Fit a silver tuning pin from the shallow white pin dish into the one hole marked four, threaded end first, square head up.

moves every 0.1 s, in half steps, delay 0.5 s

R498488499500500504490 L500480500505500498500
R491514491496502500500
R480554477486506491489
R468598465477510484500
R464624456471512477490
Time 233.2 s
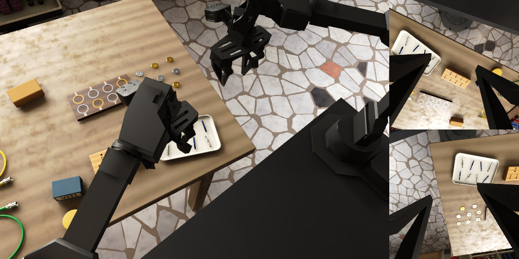C561 R534648371502600500423501436066 L497651319500600499422499437066

R465632454469514476500
R466632455467514473500
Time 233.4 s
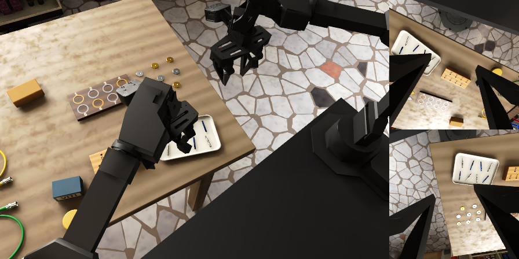C561 R534648371502600500423501436056 L497651319500600499422499437066

R469630458465516472500
R470622465464516474500
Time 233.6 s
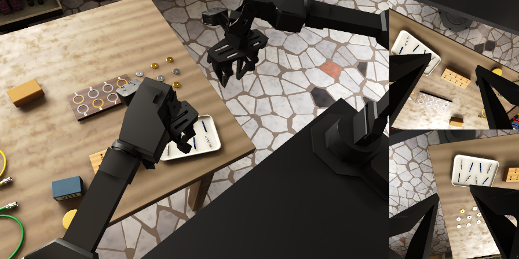C561 R533652370504600496422501438046 L497651319500600499422499437066

R475606479467516477500
R481588489473514482500
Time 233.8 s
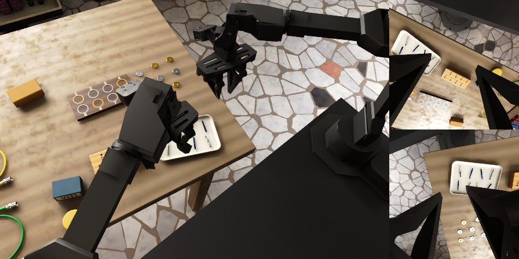C561 R530662367511599488420502441036 L497651319500600499422499437066

R487560496483510489500
R487530498
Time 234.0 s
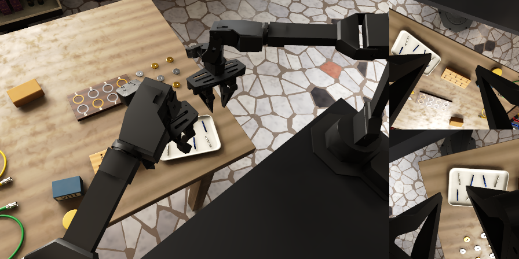C561 R528674363519596479418504443036 L497651319500600499422499437066

hold
hold
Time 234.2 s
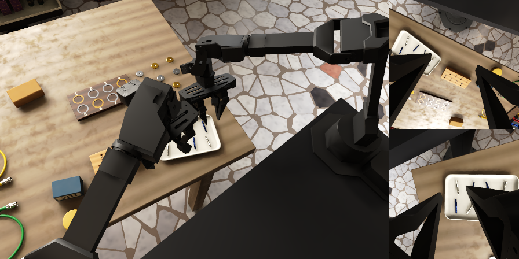C561 R526685360526591469416505446036 L497651319500600499422499437066

R488494501498502504482
R493512501496504503500
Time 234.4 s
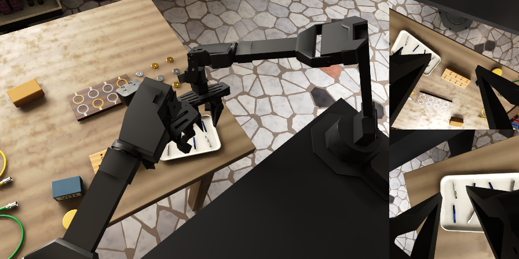C561 R526693359530587461414507449036 L497651319500600499422499437066

R496532503496506500500
R498546504496508500500
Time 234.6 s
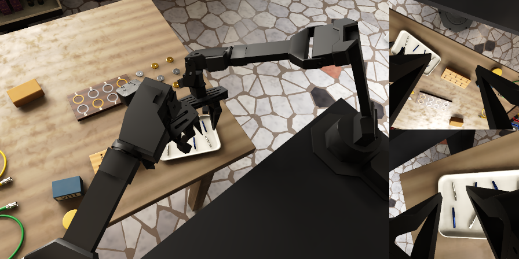C561 R526696359532585459414508450036 L497651319500600499422499437066

R502550505496508498500
R503544504496508498500
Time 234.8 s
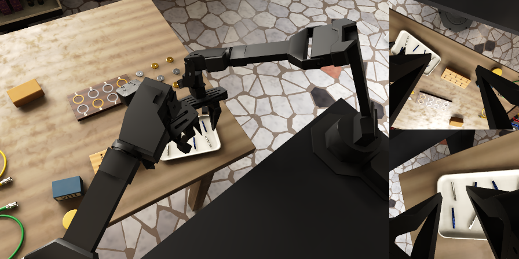C561 R525696359532585459414508450036 L497651319500600499422499437066

R501536503
R499524502497504501500
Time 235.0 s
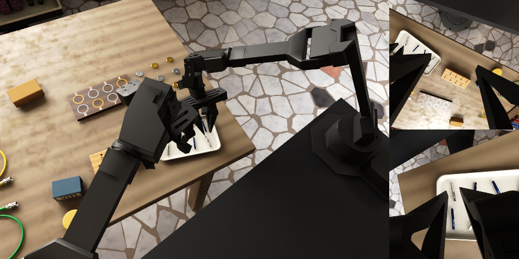C561 R525697359531585458413508451018 L497651319500600499422499437066

hold
R497504501
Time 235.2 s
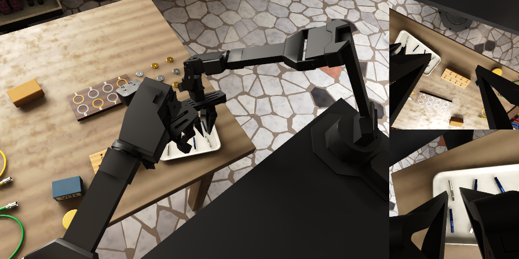C561 R525702359531584456412508452018 L497651319500600499422499437066

hold
R497504501500502500482
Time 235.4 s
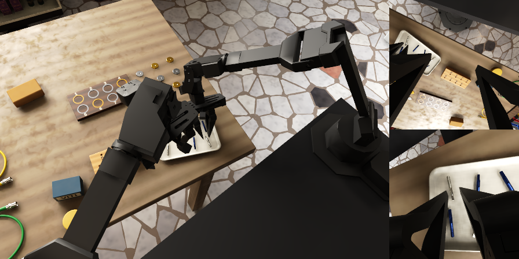C561 R526706359531584455412509454018 L497651319500600499422499437066

hold
hold
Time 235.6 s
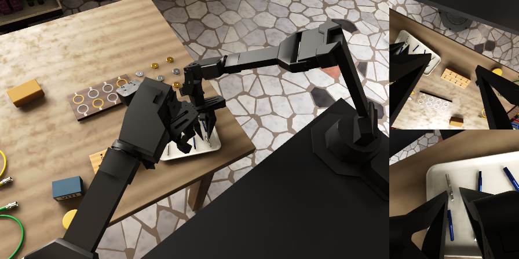C561 R526707359531583454411508454018 L497651319500600499422499437066

hold
hold
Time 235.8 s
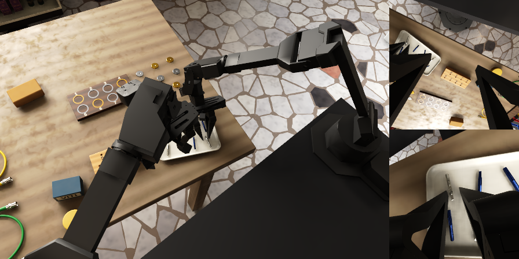C561 R526707359531583454411508455018 L497651319500600499422499437066

hold
R492472503504500506500 L478492509513512495500
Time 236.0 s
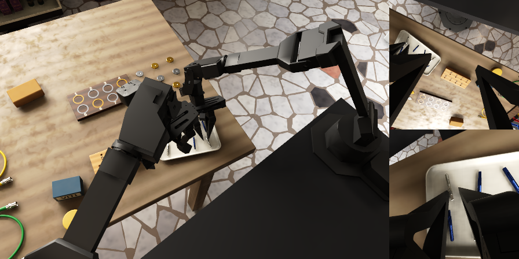C561 R526707359531583453411508455004 L497651319500600499422499437066

R487444505506500510500 L456502518522526495500
R479420506515498516500 L434506526532536493500
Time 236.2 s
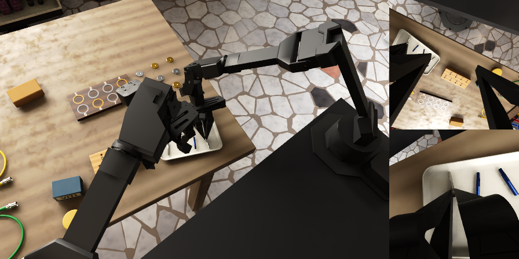C561 R526707359531583453411508455004 L497651319500600499422499437066

R474400503523496522500 L423500530537536491500
R467404500533492529500 L426500529539536492500
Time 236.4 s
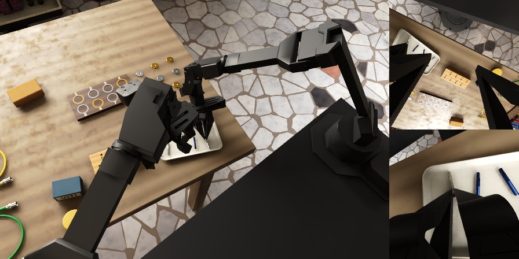C561 R526707359531583453411508455004 L497651319500600499422499437066

R461416494540492533500 L431502527539538492500
R453430493543490534500 L439502526537538491500
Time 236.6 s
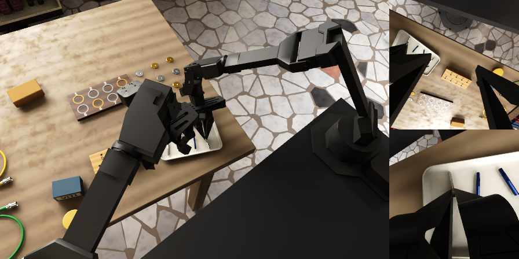C561 R526707359531583453411508455004 L496654319500600499420499440066

R448436493543490534500 L442500523537538491500
R442440492543490534500 L442500523537538491500
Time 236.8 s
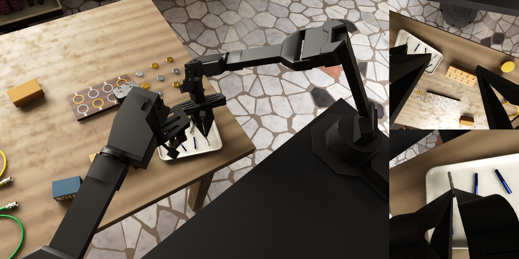C561 R525703360529585456411507455004 L491656321502600506414504450066

R435440491545490535500 L445498522537538491500
R427440489544490537500 L449498522537538491500
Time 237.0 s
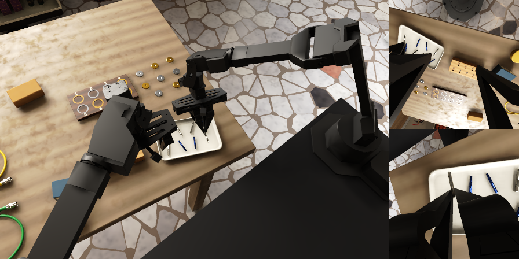C561 R523697360525590464411506454004 L485659324504599515409510460066

R421438488544488537500 L451496523537536491500
R416440486543488539500 L456496521537536491500
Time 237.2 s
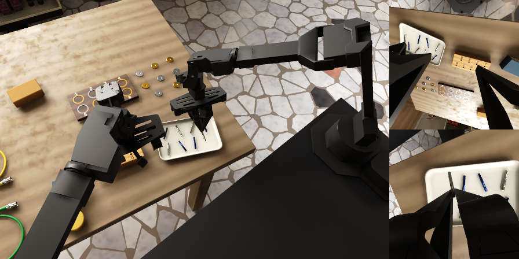C561 R520694359518595476412505453004 L480662325508597522405514473066

R414442485543488539500 L459494520536536491500
R412450484544488537500 L462494519536536491500
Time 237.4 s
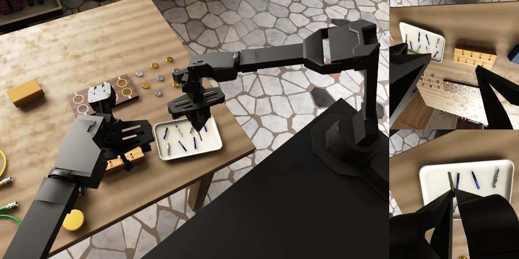C561 R517692359513598487413505451004 L476664327512595529403517486066

R414460480545488535500 L463492517536534491500
R416472481544488533500 L464496518536534491500
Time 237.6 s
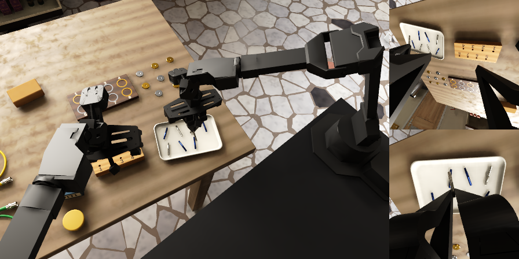C561 R512691358506600500414505450004 L471667329518592535402519499066

R418476480544488533500 L467500517534534490500
R419478479544488533500 L470506516531534491500
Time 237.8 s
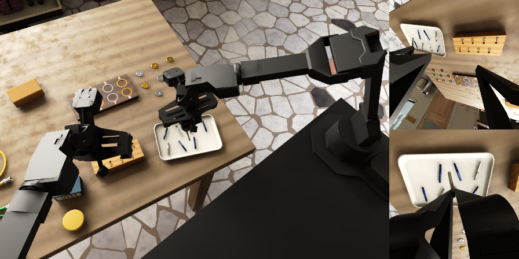C561 R507688357498599512415504448004 L468669330524589540403520512066

R421480479544488533500 L473512514529534490500
R426482478544488533500 L477514511529536490500
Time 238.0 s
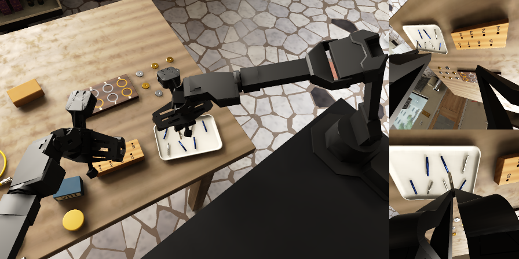C561 R500685356488597523416503446004 L465670331530585544406520526066

R431484478544488533500 L480512510529536490500
R435486478544488533500 L482512509529536490500
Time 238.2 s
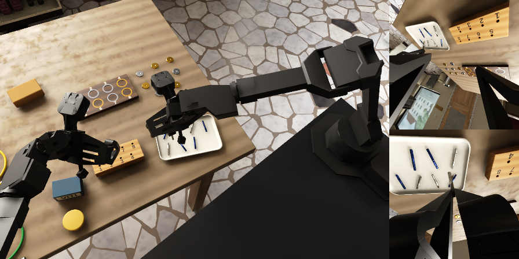C561 R495684354481592534417504444004 L462670332537580548410518539066

R441488476542488532500 L485510508529536490500
R449492473534490526500 L488506510529538490500
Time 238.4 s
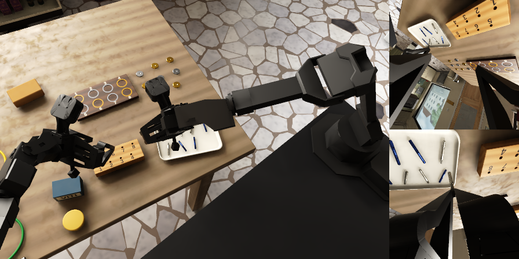C561 R489684353473585545419504442004 L459672333543575551415515550066

R456496472524492518500 L489502513530538492500
R470494479 L489504513530536492500
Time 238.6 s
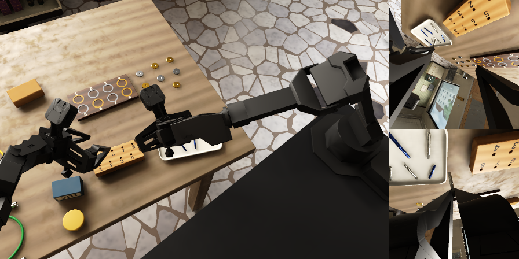C561 R484684351465577553420505441004 L458674334550570551421512561066

L490508511528530493500
L493502510519520494500
